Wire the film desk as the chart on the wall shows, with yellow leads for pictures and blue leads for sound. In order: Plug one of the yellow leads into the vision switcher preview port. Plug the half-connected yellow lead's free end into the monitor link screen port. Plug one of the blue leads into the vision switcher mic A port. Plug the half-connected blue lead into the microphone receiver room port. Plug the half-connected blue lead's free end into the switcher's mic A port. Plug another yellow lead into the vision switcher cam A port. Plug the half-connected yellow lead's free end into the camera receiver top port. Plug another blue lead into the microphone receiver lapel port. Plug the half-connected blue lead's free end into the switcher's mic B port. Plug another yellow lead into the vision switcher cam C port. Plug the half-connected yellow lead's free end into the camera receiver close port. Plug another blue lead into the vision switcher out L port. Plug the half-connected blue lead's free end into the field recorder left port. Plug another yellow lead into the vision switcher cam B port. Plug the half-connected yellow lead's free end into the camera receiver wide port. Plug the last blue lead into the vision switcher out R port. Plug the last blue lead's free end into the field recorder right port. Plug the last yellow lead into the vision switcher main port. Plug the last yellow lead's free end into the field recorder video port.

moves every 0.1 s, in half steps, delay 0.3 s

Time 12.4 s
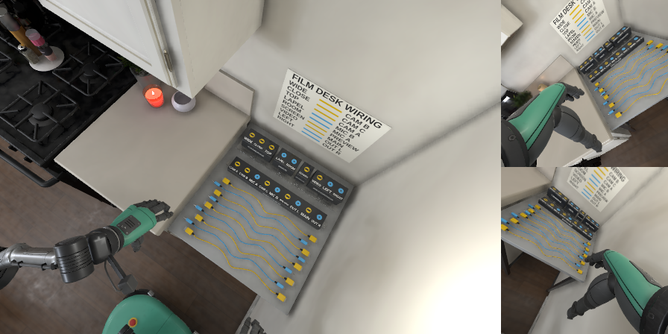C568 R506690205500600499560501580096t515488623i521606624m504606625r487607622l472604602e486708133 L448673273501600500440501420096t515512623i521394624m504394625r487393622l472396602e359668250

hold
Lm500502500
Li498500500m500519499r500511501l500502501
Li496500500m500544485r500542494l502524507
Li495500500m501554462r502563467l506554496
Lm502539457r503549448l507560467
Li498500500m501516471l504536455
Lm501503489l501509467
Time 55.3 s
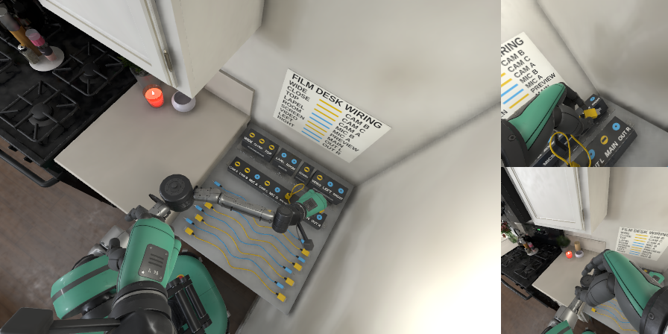C568 R456606265439574527540500592016t515525624i515568625m506544574r490540566l479539559e512638192 L578717302540590514423542451006t516467624i515438625m507455562r490457556l478458551e457693303

L498486552527526510500t501484495i502516494e489476509
L497490554527526510500e493476507
L497492556529524510500t502481493i503519493
L495498556529524510500t502477491i503522491
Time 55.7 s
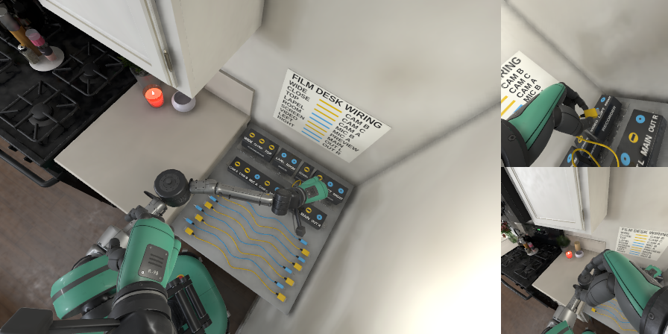C568 R456606265439574527540500592016t515525624i515568625m506544574r490540566l479539559e512638192 L577714313536589526413543475006t516467624i515438625m507455562r490457556l478458551e454689306

L495500554527526510500t502474490i504524490
L496506552527526512500t503472488i505527488
L498510550529526512500t503469486i506530486
L498514544529526510500
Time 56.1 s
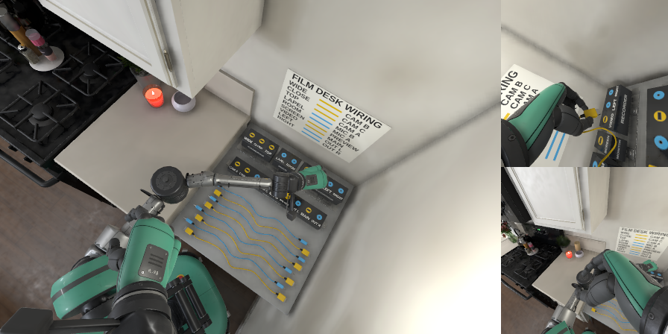C568 R456606265439574527540500592016t515525624i515568625m506544574r490540566l479539559e512638192 L577712325535586538407538500005t516467624i515438625m507455562r490457556l478458551e453685307

L497518538529524510500
L495524532529524510500
L498526526529526510500t502477491i504524490m500499500
L498526522529526512500t501482494i503519493r499499499l500500499
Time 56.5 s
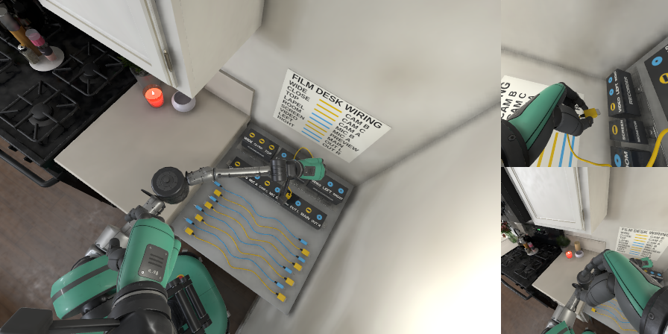C568 R456606265439574527540500592016t515525624i515568625m506544574r490540566l479539559e512638192 L576715336536580548407527524005t516467624i515438625m507455562r490457556l478458551e454684307

L497524516527524510500t501487496i503514495
L497524510523522510500
L497522508519516508500t501486495i502514495
L500518504512510505500l500500501
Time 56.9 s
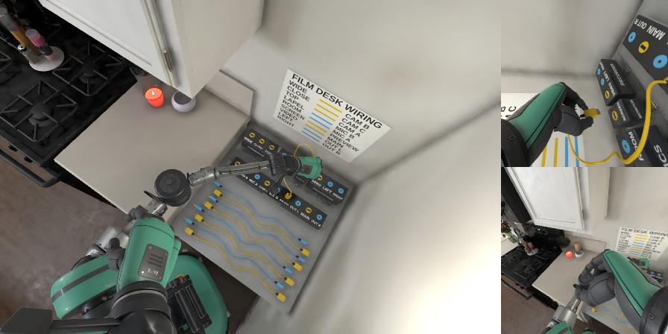C568 R456606265439574527540500592016t515525624i515568625m506544574r490540566l479539559e512638192 L576720342539572557411512544006t516467624i515438625m507455562r490457555l478458551e455687306

L500514504506506502500
L500510502
L498506500
hold
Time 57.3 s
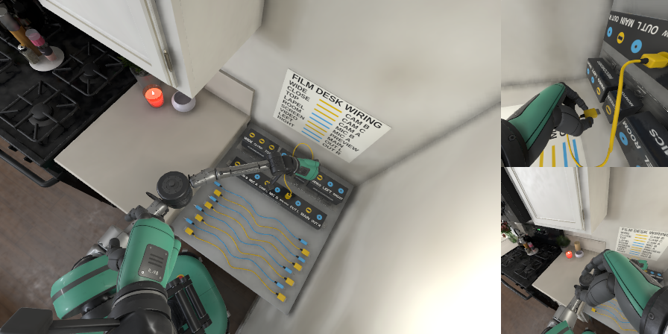C568 R456606265439574527540500592016t515525624i515568625m506544574r490540566l479539559e512638192 L576724343542567561416503554006t516468624i515438625m507455562r490457555l478458551e456689305

L500500500
hold
L500500498
hold
